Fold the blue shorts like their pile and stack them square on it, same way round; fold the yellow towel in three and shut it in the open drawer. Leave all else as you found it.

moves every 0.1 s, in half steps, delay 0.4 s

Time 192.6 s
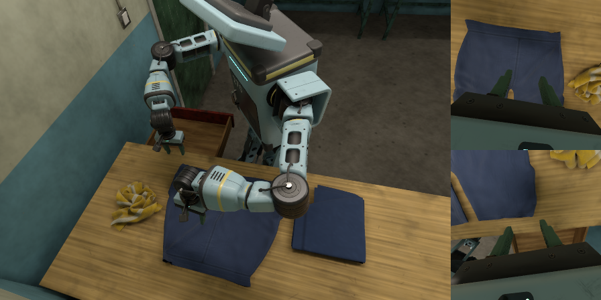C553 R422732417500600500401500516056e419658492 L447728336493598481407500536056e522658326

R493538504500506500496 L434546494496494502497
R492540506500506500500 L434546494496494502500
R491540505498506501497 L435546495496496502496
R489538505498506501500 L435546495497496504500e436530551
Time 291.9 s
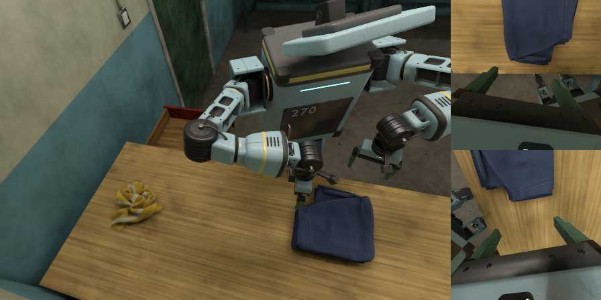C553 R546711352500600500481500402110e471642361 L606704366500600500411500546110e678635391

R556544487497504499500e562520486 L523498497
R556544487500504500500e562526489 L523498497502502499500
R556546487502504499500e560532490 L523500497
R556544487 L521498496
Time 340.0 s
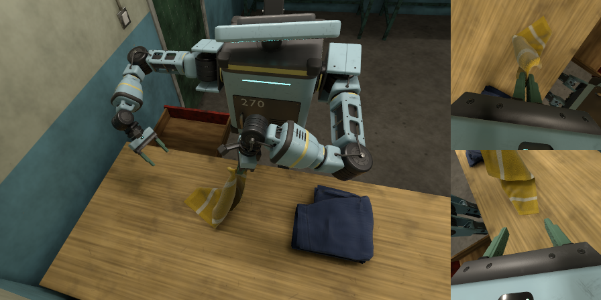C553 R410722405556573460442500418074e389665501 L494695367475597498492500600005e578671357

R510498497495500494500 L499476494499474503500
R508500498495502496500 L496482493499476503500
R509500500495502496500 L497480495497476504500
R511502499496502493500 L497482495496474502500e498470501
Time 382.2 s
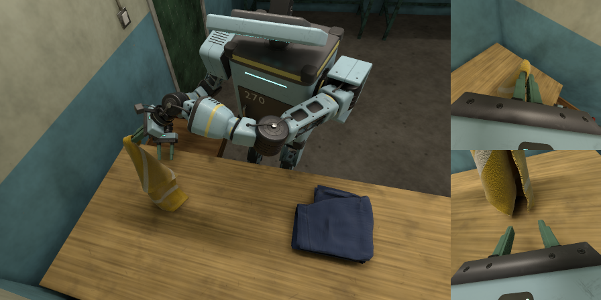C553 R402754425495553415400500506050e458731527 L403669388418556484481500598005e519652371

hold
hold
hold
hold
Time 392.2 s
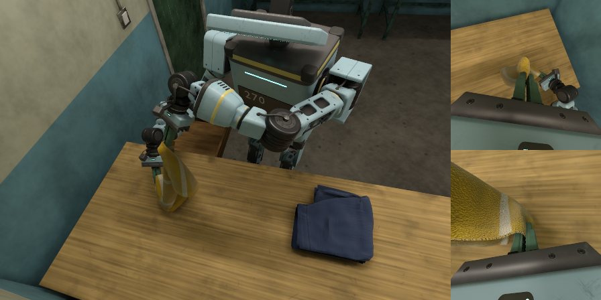C553 R400749390498577437400498501003e441731486 L436667379460585465431497572005e525641367

R507472496512482505500 L541506488514474497500e522492482
R507474496512482505500 L540508486514476497500e526486480
R507472496511482503500 L539506489514476497500e528480481
R508476498511482503500 L539510489516474496500e526484480
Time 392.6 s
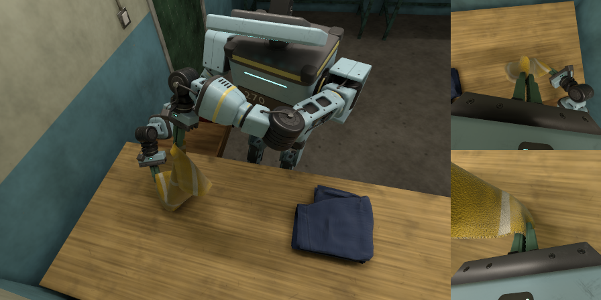C553 R401744390507582443401499487003e435726482 L446667377474591466419499558005e527638365

R507472496510482506500 L539506489516474496500e526492480
R507474496510482506500 L539506489513476495500e528492481
R507472496512482505500 L539506489513476495500e529486483
R508474498512482505500e478470480 L539510489514476497500e530494480
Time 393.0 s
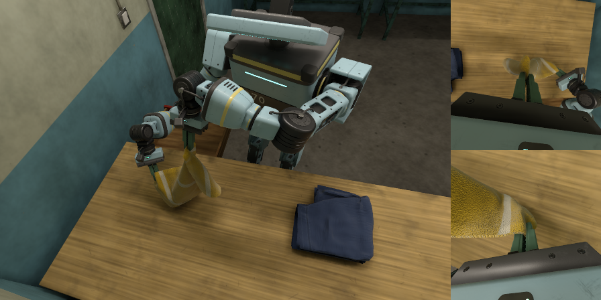C553 R403738389511587452404498473003e430721478 L455668375483594472409496542005e533635361

R505472497512482505500e471464488 L538506487514476497500
R505472497512482505500e468458490 L539506489514474497500
R506476499511482503500e470458490 L539508489516474496500
R506472499511482503500e472456490 L537506490514476497500
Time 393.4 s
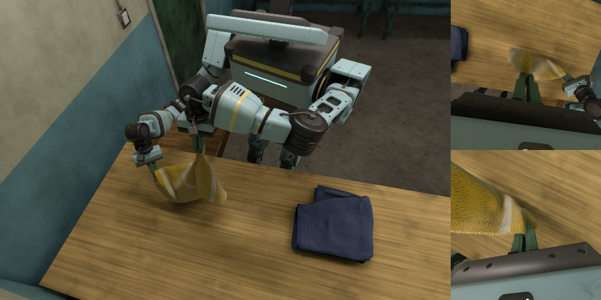C553 R405732388513591461409496460003e425716473 L464670372490597480403495523005e539632356

R507470496512482505500e475454486 L537506490513476495500
R507474496512482505500e478456484 L539508489515474494500e534500483
R505472497509482504500e481456485 L539506489516474496500e541490483
R505472497509482504500e481456485 L537506490514474497500e541496483
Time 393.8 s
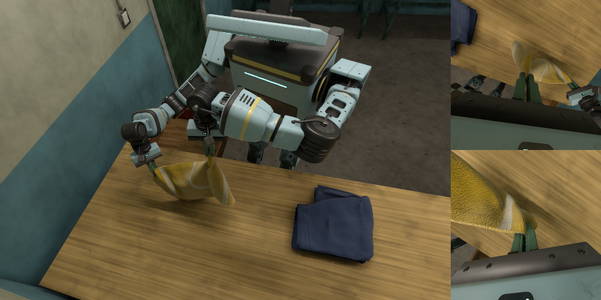C553 R406726388515595471415497447003e419707470 L472672370495599490400495504005e546634351

R510472497510482506500e484458486 L533510490513474503500
R512474496509484509500e486460487 L529516492513474507500
R513472495505484511500e487460489 L528516493511476508500
R515472494505484511500e489460488 L528516493511474508500
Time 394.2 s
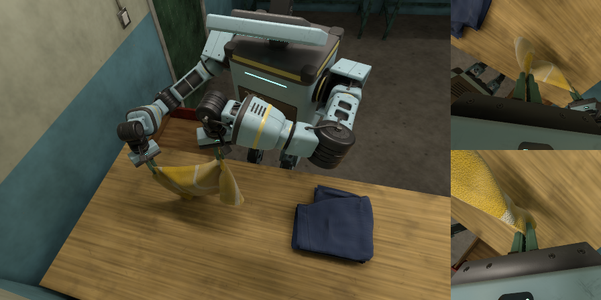C553 R407719387514597482424499435003e413695466 L482673367499600502402499482005e556634346

R515474494507484510500e491460487 L526518493512474510500
R513472495507484510500e493458486 L527518491512474510500
R513472495505484511500e495458487 L526516489512474510500
R513472495505484511500e495458487 L527516491514474509500
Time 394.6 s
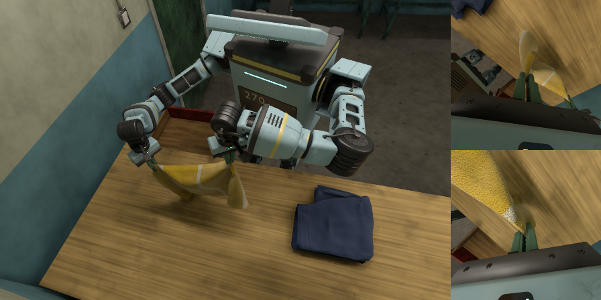C553 R410714386509599489432498427003e411688464 L488676365494599509406497465005e564637342

R513474495507484510500e496458484 L528518493511474508500
R513474495507484510500e498458483 L527518491511474508500
R514470493505484511500e501456484 L526514489512474510500
R515472494505484511500e502456486 L527516491512474510500
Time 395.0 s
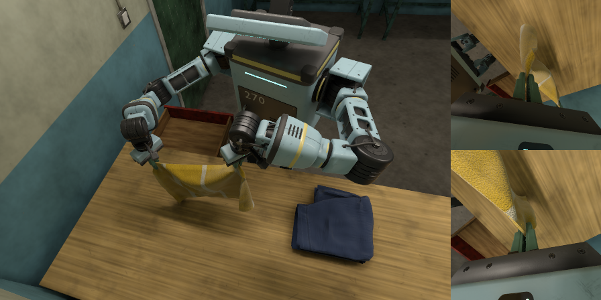C553 R413707385501600495443497418003e409676460 L494680363483597516417494445005e579643338

R515472494507484510500e503458485 L527518491512474510500
R513472495507484510500e505456484 L527516491512476510500
R512472494505484511500e506456486 L526516489511476508500
R512472494505484511500e506456486 L526516489511474508500
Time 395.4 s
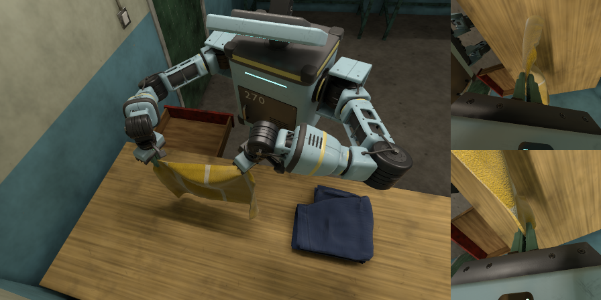C553 R416702384495600499452497412003e409669457 L499683361474595520428495431005e588647337

R512472494507484510500e508454485 L527516491512474510500
R513474495506484508500e509458486 L525514492511476508500
R507482496503490505500e508474494 L515508494507484505500
R502494499
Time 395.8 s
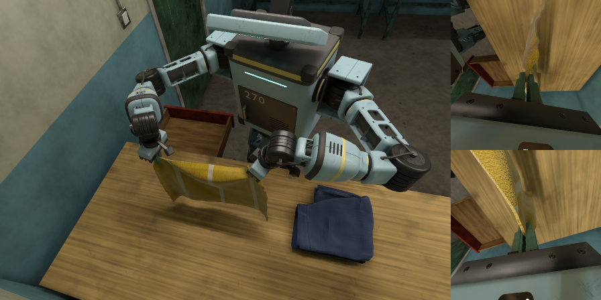C553 R419695382485599503465498407003e410657453 L506688359462590522445497417005e603652338

hold
hold
hold
L502498499
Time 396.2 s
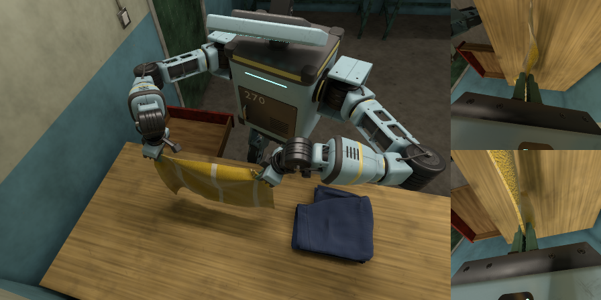C553 R421690381480598505473500404003e411651451 L510690358455586521457500410005e611655340

L502498499
R502498499 L501498497
hold
R500500500
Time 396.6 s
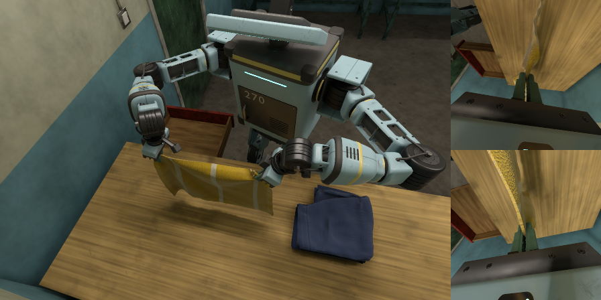C553 R421691382480598505473500404003e412651451 L510691358455587521458500409005e611655340

hold
hold
hold
hold
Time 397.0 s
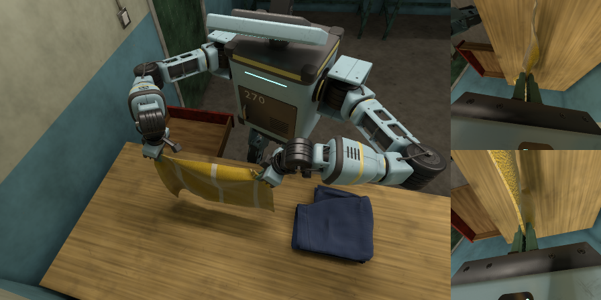C553 R421690381480598505473500404003e412651451 L510690357455587521458500409005e611655340

hold
hold
hold
hold
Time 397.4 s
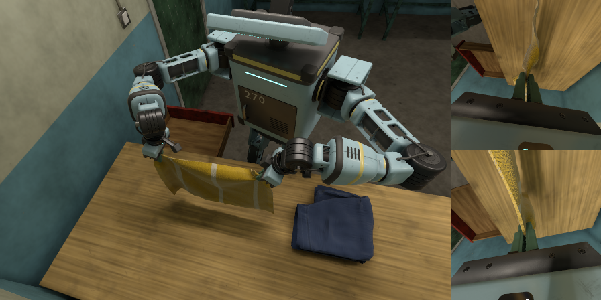C553 R421690382480598505473500404003e412651451 L510690357455587521458500409005e611655340

hold
hold
hold
hold
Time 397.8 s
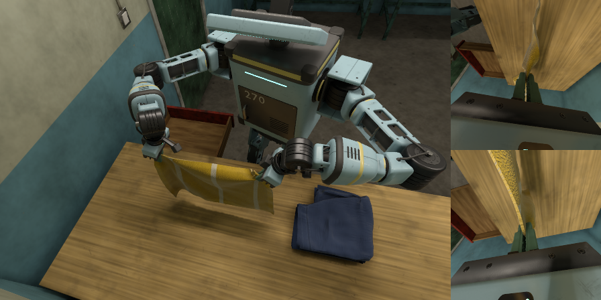C553 R421690381480598505473500404003e412651451 L510690357455587521458500409005e611655340

hold
hold
hold
hold
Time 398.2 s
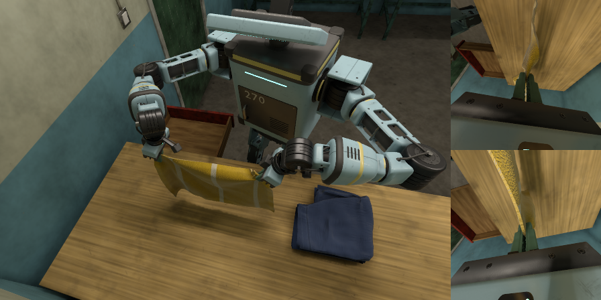C553 R421690381480598505473500404003e412651451 L510690357455587521458500409005e611655340

hold
R494502483496500506500e504486491 L497502481498498505500
R487504466495500512500e511476483 L495506464497496511500
R483506459494500514500e514484479 L494508458496494513500
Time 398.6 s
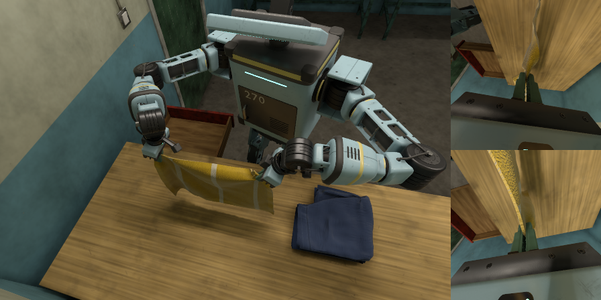C553 R421690381480598505473500404003e412651451 L510690357455587521458500409005e611655340

R483504459491500514500 L493504456496494513500
R483506462491500514500 L492506457496496513500
R484506461491500514500 L491506460496496513500
R484506461492500515500 L494506458496494513500
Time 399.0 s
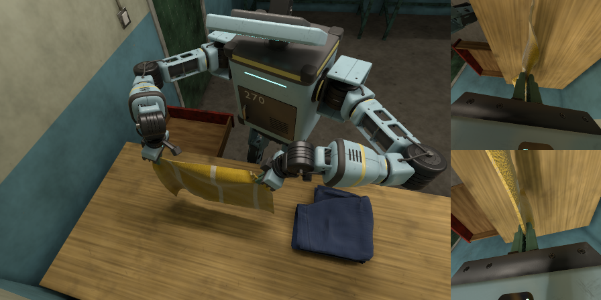C553 R420691378476597504473497404003e413649449 L510691354451585520459497409005e613656340

R484508461491500514500 L493506456496494513500
R486512460489500510500 L492512457494496510500
R487518462488500506500 L489518461491498505500
R489522461488500504500 L487522462490500503500
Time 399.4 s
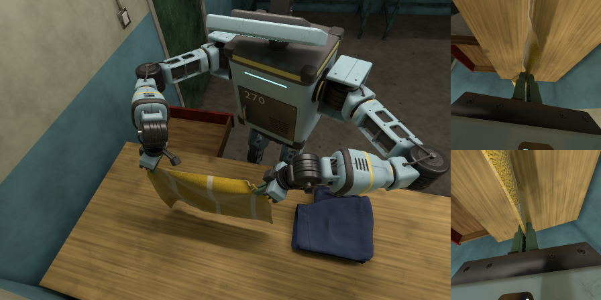C553 R416692369466594498473488404003e416648445 L508692344442580515462490408005e616659341

R489522461487500502500 L487522462490500503500
R489522461488500504500 L490524463490500503500
R489522461488500504500 L491522460490500503500
R489522461488500504500 L491522460490500503500e489502497
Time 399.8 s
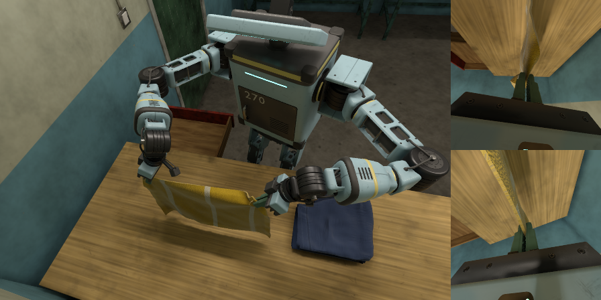C553 R413695360458591492474479406003e419650440 L506695335436576510466484407005e617661342

R492524466488500504500 L490522467492500502500
R496524488 L496522488
R504524512 L504526512498498501500
R506524524 L507526523
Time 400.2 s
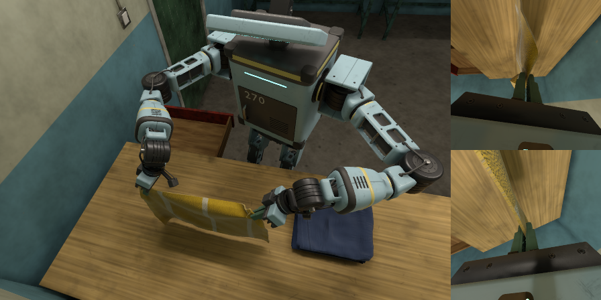C553 R410700352456589484475471408003e422654437 L504700326435576505466477409005e614664341

R507526526 L508524525498500501500
R506526524 L507526523
R506528524 L506526524
R509524531 L509522531
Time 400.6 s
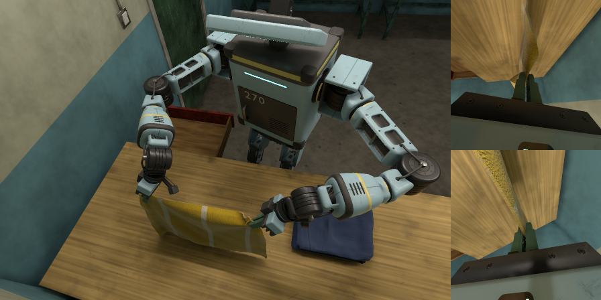C553 R410706349455587480476466409003e422657436 L503706323434575502466473410005e614665341

R511518539 L512518541
R512516545 L512516545
R512516545 L513516543
R511518544 L512518541
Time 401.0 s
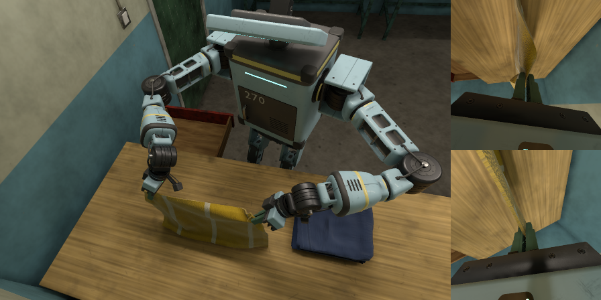C553 R411711354455587480475466409003e418660440 L504711329434575502466472410005e616667342

R510518542 L513518543
R511516544 L513516543
R511516544 L513516543
R511520539 L512520541e506502504
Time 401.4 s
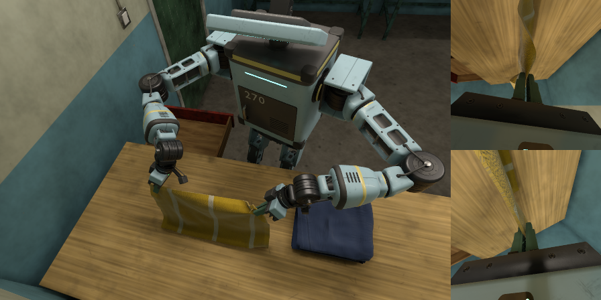C553 R414715363455587479476466409003e413662448 L507715338434575502466472410005e620668343

R509524536 L509524536
R508524534498500501500 L508524534498500501500
R508524534 L510524533
R509526536497500499500 L511526535e507528510
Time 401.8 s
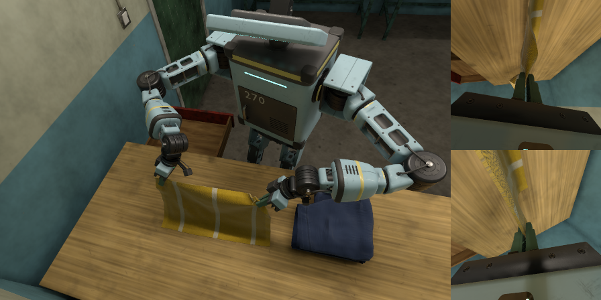C553 R416719373455587479475466409003e409664455 L510719347434575502466472410005e623670345

R509526536 L509526536498500501500e509550518
R510524533498500501500 L508524534e512562523
R510526533498500501500 L510524533498500501500e511564526
R508526534498500501500 L511526535e512560528
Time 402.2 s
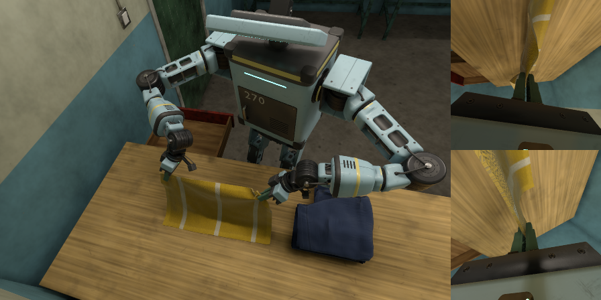C553 R418724381455587479476465409003e407667460 L512724355434575501466472410005e624671346

R507522532 L509522531498500501500e509550527
R506512520 L506512520e504528516
hold
hold
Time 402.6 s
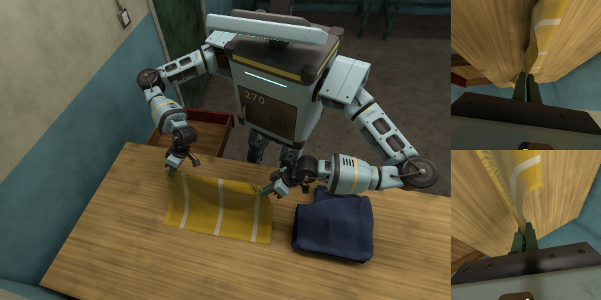C553 R421731390455586477476464410003e405670467 L514731364434575501466471411005e627687352

hold
hold
R500500500498500501500
L498500501
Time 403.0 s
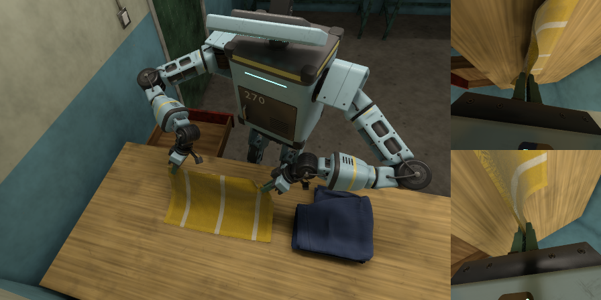C553 R422733393455586477476463410003e404671469 L515733368433575500466470411005e628691354

L498502501
hold
hold
hold
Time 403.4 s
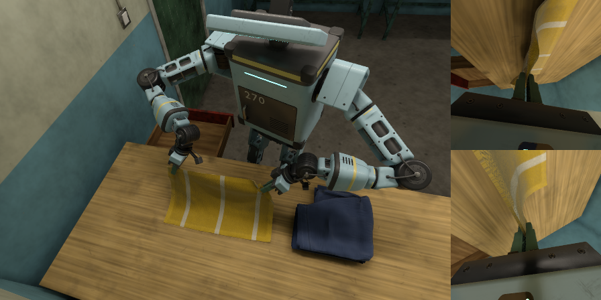C553 R422733393454586476476463410003e404671469 L515733368433575500466470411005e627691354

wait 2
R503510514 L504508512497500499500e504518512
R507518526 L508518525e506532521
R508522529497500499500 L511522530498498501500e509534527
R508524529 L510524529e511534526
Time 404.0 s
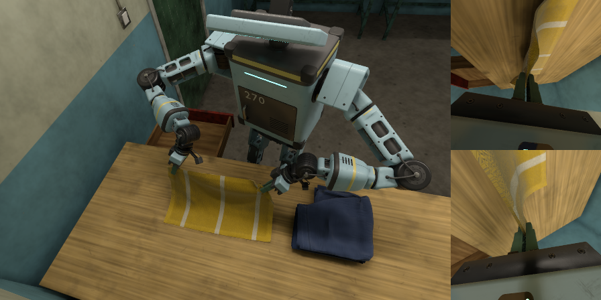C553 R422733393454586476476463410003e404671469 L515733368433575500466470411005e627691354

R508522529498500501500 L509522527498500501500e508530525
R508524529 L509522527e509528527
R506522529498500501500 L509522527498500501500e509526527
R507522528 L509522527e509526527
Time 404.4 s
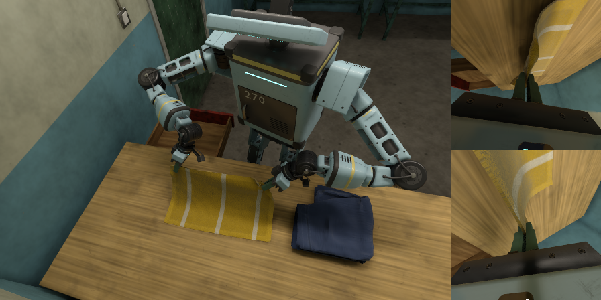C553 R423737399455586475476462411003e404673473 L517738374434575499467469411005e629698359

R508524529 L510522529498500501500e509524527
R507520528498502501500 L510520529e509522527
R508522529 L510522529497498499500e510526533
R507524530497500499500 L509524527e509530540
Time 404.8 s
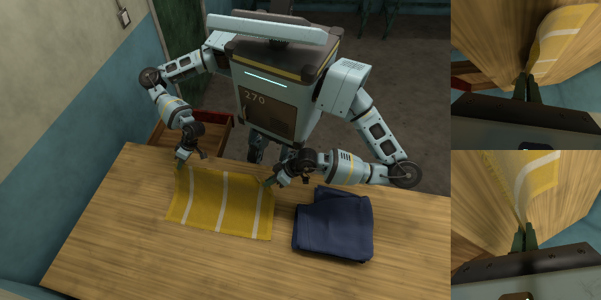C553 R425742405454585475476461411003e403675476 L519742379433574499467468411005e631702363

R506520529 L507522526498500501500e511530544
R507524528498500501500 L507524528e512530545
R507524528 L509522527e511528548
R507522528 L508520525498500501500e512524550
